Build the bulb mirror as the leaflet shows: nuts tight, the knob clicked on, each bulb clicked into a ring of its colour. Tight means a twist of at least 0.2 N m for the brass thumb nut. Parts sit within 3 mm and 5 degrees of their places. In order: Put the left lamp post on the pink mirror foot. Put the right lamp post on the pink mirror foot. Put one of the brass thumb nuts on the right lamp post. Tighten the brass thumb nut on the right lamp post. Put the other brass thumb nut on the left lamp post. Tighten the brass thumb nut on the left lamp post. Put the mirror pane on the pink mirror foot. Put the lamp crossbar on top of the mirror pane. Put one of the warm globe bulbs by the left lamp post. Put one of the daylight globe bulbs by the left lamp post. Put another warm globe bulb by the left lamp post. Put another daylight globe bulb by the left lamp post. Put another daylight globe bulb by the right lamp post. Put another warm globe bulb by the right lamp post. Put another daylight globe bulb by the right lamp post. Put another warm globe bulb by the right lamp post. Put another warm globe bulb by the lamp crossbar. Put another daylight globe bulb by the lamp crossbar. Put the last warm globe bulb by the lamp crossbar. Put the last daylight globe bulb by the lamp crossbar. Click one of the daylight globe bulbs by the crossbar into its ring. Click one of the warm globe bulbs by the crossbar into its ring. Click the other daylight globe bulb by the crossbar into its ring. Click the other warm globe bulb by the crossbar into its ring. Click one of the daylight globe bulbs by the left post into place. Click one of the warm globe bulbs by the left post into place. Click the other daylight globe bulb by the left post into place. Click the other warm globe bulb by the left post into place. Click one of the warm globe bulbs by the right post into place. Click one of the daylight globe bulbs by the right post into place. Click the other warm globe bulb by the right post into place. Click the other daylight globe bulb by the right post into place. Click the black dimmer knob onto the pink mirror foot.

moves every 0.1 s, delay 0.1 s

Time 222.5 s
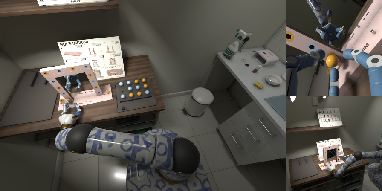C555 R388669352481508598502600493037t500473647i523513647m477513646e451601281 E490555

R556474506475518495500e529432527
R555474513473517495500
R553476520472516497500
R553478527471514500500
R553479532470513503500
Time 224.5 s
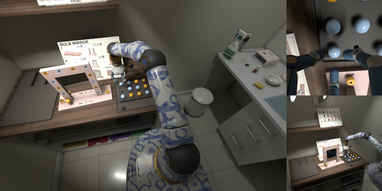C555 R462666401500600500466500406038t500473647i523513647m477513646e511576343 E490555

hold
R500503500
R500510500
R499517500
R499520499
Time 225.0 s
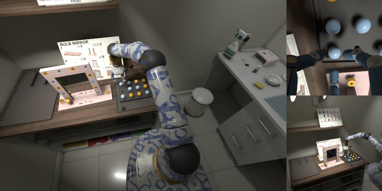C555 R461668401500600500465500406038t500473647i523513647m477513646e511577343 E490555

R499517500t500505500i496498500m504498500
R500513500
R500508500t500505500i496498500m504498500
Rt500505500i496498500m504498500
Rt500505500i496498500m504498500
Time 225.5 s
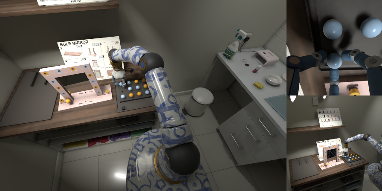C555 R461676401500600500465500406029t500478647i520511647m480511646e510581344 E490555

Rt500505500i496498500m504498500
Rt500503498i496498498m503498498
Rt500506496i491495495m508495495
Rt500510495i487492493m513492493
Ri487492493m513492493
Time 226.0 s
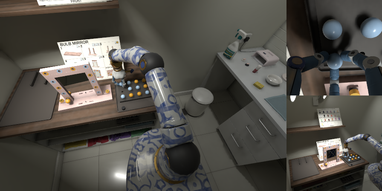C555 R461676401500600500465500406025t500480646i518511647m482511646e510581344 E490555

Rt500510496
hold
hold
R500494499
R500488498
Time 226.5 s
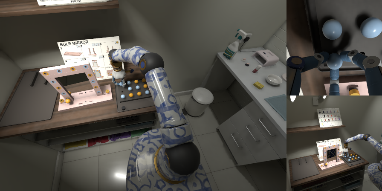C555 R461676401500600500465500406023t500481646i518510646m483510646e510581344 E490555

R500477493501498499500
R500466485503497498500
R497457473508494496500
R492455461513491495500
R482456454519489494500
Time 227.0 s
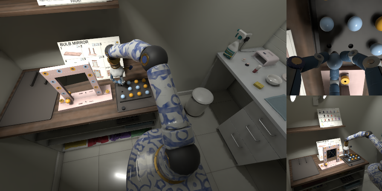C555 R461662395503600506469506405023t500481646i518510646m483510646e511567338 E490555

R472461452524488493500e483453446
R460468453527488494500
R452476456528487495500
R445485459528487496500
R442494462528488497500
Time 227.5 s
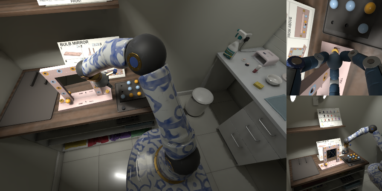C555 R444643372506587549493550414023t500481646i518510646m483510646e501545310 E490555

R440502466529489499500i486494494
R438508469529489500500
R437515473528490502500
R437522477528490504500
R438528483529490506500
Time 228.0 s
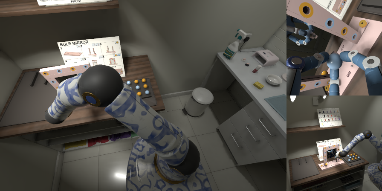C555 R412644356494551586509586450023t500481646i517510646m483510646e475556295 E490555

R441531490529491507500
R450529498525492508500m511492494e463577485
R462524505520494507500
R478516509513496505500
R490508509506497502500
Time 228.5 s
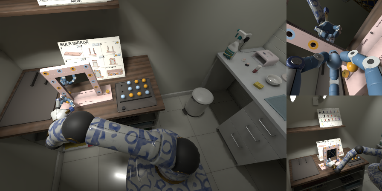C555 R383656352478506597502600494023t500481646i517510646m483510646e453593285 E490555

R498503507
hold
hold
hold
hold
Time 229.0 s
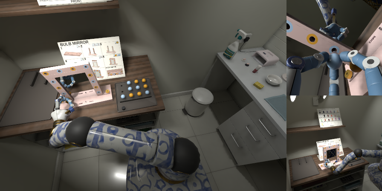C555 R380658354475500597500600500023t500481646i517510646m483510646e452599286 E490555

hold
R500500501
hold
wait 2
R500499504501500501500
R499499507
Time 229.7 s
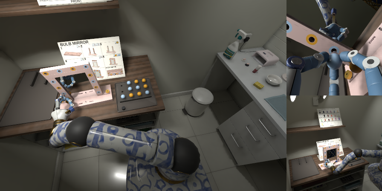C555 R380658355475500597500600500023t500481646i517510646m483510646e452599286 E490555

R498499509
R498499508
R499500507i487493493
R499500506
hold
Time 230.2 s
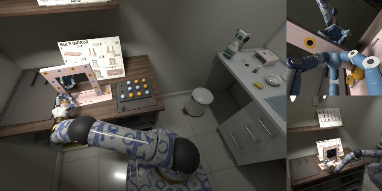C555 R379658359475499597499600500023t500481646i517510646m483510646e452601287 E490555

hold
hold
Rt500508496i491494495m509495496
Rt500503499i497498499m503498499
Rt500499500i500501500m499500500
Rt500499500i501501500m499500500
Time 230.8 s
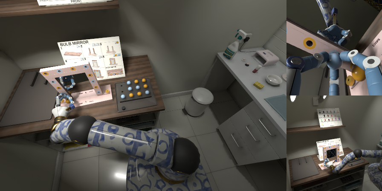C555 R379658359475499597499600500026t500480646i518511646m482511646e452601288 E490555

Rt500498500i501501500m498501500
Rt500498500i502501500m498501500
Rt500495500i504502500m496502500
Rt500495500m496502500
hold
hold
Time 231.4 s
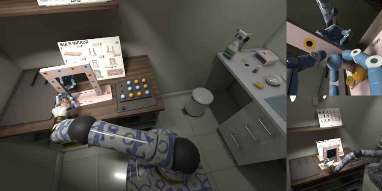C555 R379658359475499597499600500035t500474646i522513646m478513646e452601288 E490555

hold
R501499495
R504499490i501500500
R513498484497502501500
R524496483492505503500
R538492487486509505500
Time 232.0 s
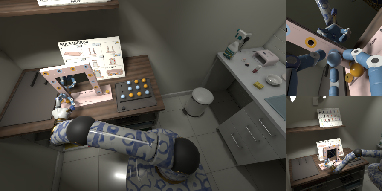C555 R381658356476501597499600499037t500473646i523513646m477513646e452598286 E490555

R551489494480513507500e520445514
R559487499476514508500e530438522
R563485503473515509500
R565485506472515508500
R565486509472515507500
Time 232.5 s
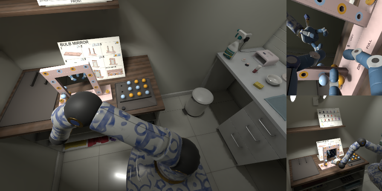C555 R408653352493534594483592465037t500473646i524513646m476513646e465569293 E490555

R566487511472516507500
R566489513472518507500
R564493516473519506500
R561498518474519506500
R557504520475519506500
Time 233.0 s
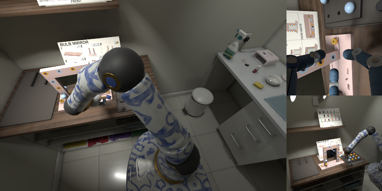C555 R443649358509574567457563436038t500473646i524513646m476513646e493545302 E490555

R555510522475520507500
R549517524476521509500
R545522525477520511500
R539525526479518512500
R533526525481516512500
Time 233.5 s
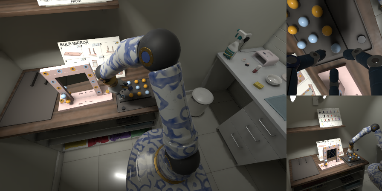C555 R470656367512596524427525437038t500473646i524513646m476513646e513543315 E490555

R523522520486513509500
R515515514491509507500
R508507506
R502501502499501501500
hold
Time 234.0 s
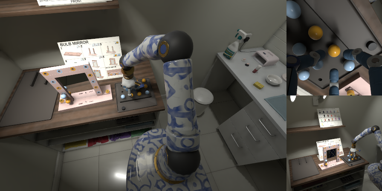C555 R481666376500600500413500450038t500473646i524513646m476513646e525552329 E490555

hold
hold
hold
R500500499
hold
hold
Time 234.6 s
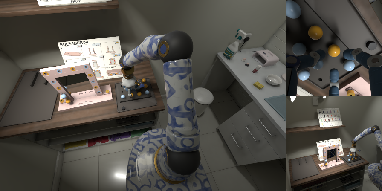C555 R481666375500600500413500450038t500473646i524513646m476513646e525552329 E490555

hold
R500507500
R500515500
R501520500
R501519500t500502500i498499500m502499500
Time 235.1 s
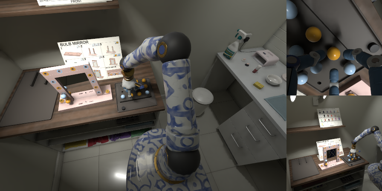C555 R481670375500600500413500450038t500473646i524513646m476513646e524554330 E490555

R501516500t500504500i496498500m504498500
R500510500t500504500
R500505500t500504500i496498500m504498500
Rt500504500i496498500m504498500
R500500500t500504500i496498500
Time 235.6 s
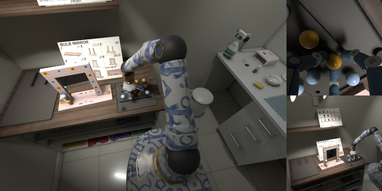C555 R481676375500600500413500450028t500478646i519511646m481511646e523557333 E490555

Rt500504500i496498500m504498500
Rt500501499i498499499m502499499
Rt500505498i493496497m507496497
R500499500t500509496i488493494m512493494
R500495500t500511495i487492493m513492493
R500489500
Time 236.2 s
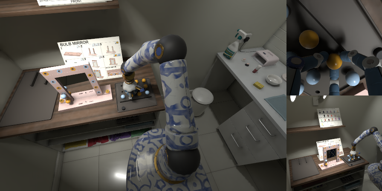C555 R481676375500600500413500450023t500480646i517510646m483510646e523557333 E490555

R497479498502498499500t500508497i490494495m510494495
R492468495505495498500t500506497i492496496m508495496
R484457491510490496500
R477451488515486494500
R469450485519483493500t500507497i491495496m509494496
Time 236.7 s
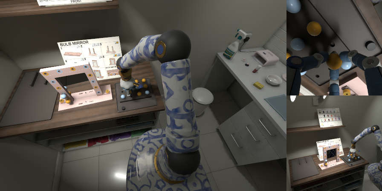C555 R478663374502600508417507444023t500480646i517509646m483510646e521548324 E490555

R463453482522481493500t500508497i489494495m510494495e483476456
R457459481523481492500t500509496i488493494m512493494
R452466481523482492500t500510496
R447474480523483492500
R443480480524483492500
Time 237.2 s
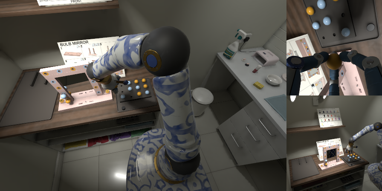C555 R458640366506588547442542430023t500481646i517509646m483510646e511537303 E490555

R441488482524483492500m512492494
R438495483525484492500
R437502485526485491500
R436508486526485491500
R437513489526486492500
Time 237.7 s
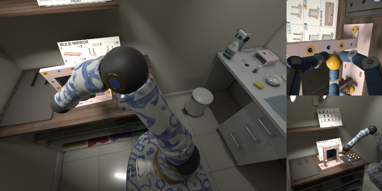C555 R426633358499558581472578444023t500481646i517509646m483510646e489545298 E490555

R439516491527486493500
R440520491527487493500
R442522492527488492500
R451520497523490493500e466559489
R462516501518492495500
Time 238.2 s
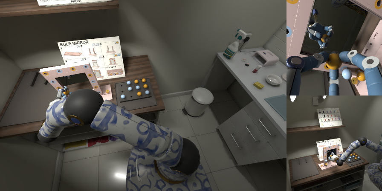C555 R392640353482516597494598482023t500481646i517509646m483510646e462573291 E490555

R478510506510495497500
R489506507505497499500
hold
R501502504
hold
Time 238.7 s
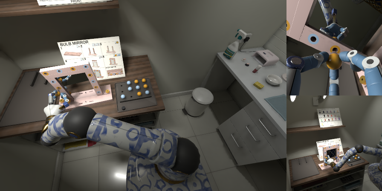C555 R380644354475500597499600500023t500481646i517509646m483510646e455588289 E490555

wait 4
R501500501
hold
hold
hold
R499500504501498500500
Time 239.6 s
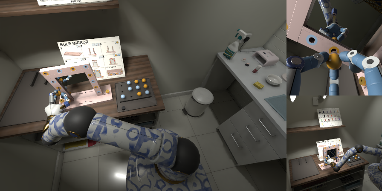C555 R380644355475500597499600500023t500481646i517509646m483510646e455588289 E490555

R498500508501497500500
R498500510
R498499509
R498499507
R498500506
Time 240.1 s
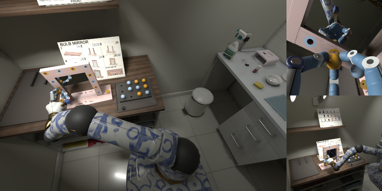C555 R379644358472499596499600501023t500481646i517509646m483510646e455588291 E490555

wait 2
Rt500507497i491495496m509494496
Rt500502499i497498499m503498499
Rt500499500i501500500m499500500
Rt500499500i501501500m499501500
Rt500498500i502501500m498501500
Rt500498500i502501500m498501500
Rt500495500i504503500m496502500
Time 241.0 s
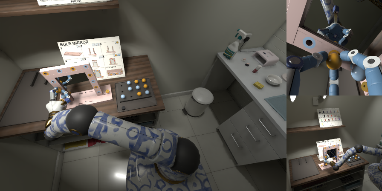C555 R379644360472499596499600501027t500478646i518510646m481511646e455589291 E490555

Ri504503500
Rm497502500
hold
R501499499
R502499495
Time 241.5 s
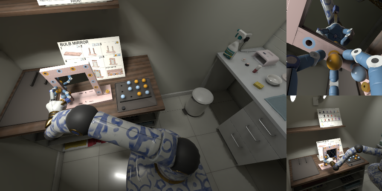C555 R379644360472499596500600501037t500474646i523513646m477513646e455589291 E490555

R504500490499500500500
R509502485497502501500
R516504483493505503500
R525507487486509505500
R532509495481513507500
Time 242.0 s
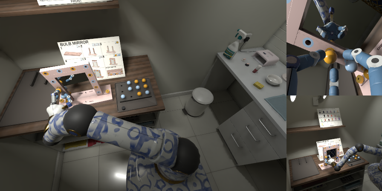C555 R384646353476506597496600493037t500474646i523513646m477513646e456585290 E490555

R537511502477516509500
R540511508476517510500e520475524
R542511513475518510500
R544511517474518510500
R547510518474517510500
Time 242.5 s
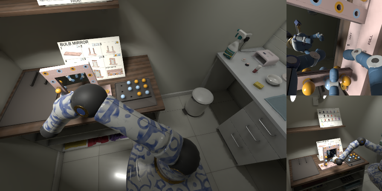C555 R405652356499543590473587458037t500474646i523513646m477513646e465572298 E490555

R549510519474517509500
R552510520474517509500
R553510519473517510500
R555509518473517511500e551482533
R555509516474517510500e553487532
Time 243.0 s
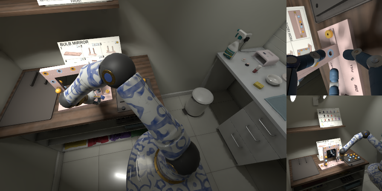C555 R432659364511580559444554438037t500474646i523513646m477513646e485559314 E490555

R555509516474517510500
R554509516474516511500
R551508516475515511500
R546507515477514509500
R534505512482511507500
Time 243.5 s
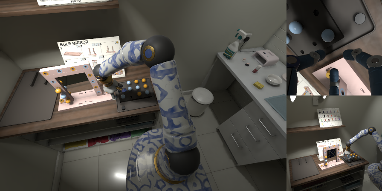C555 R459664370505599516419513442037t500473646i523513646m477513646e512555329 E490555

R522504508487507505500
R511502504
R504501501498501501500
hold
hold
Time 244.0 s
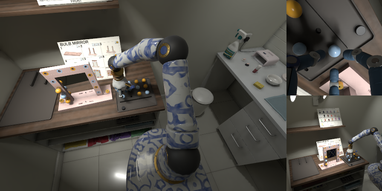C555 R467666373500600500414500449037t500473646i523513646m477513646e525559335 E490555

R500507500
R500515500
R500520500
R500519500t500502500i498499500m502499500
R500515500t500504500i496498500m504498500
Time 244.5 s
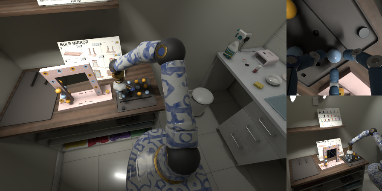C555 R467672373500600500414500449037t500474646i523513646m477513646e524561337 E490555

R500511500
Rt500504500i496498500m504498500
Rt500504500i496498500m504498500
Rt500504500i496498500m504498500
Rt500504500i496498500m504498500
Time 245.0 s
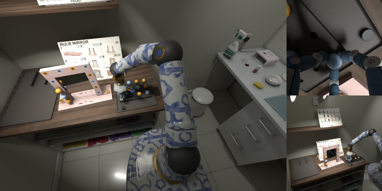C555 R467676373500600500414500449026t500479646i518511647m482511647e522564338 E490555

Rt500502499i497498498m503498498
Rt500506497i492495495m508495495
Rt500510495i487492492m513492492
hold
R500500499i488493494m512493494
hold
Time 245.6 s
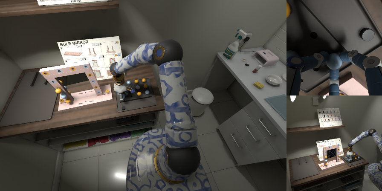C555 R467676373500600500414500449023t500480646i517509645m483510645e522564338 E490555

hold
R500495500
R499490499
R493484498503499499500e498492494
R485481497507498499500
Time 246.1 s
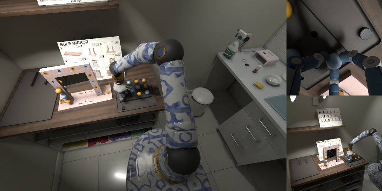C555 R467673372500600501414500449023t500480646i517509645m483510645e523563337 E490555

R470484495513496498500
R456488492520494498500
R445492490525492497500
R441494487528491497500
R441492485529492497500e441502464
